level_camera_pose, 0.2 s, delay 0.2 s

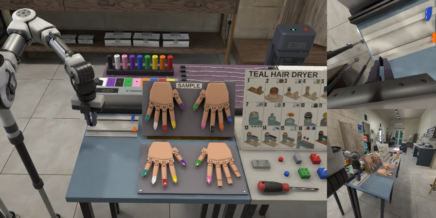R -266 748 819, -1 100 -1, 99 1 -13, 13. Base. Camera 1665, 1 64 77, 100 -2 0
R434687455499600499599501487013 B500500500

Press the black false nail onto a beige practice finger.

R434687455499600499599500487000 B543514500
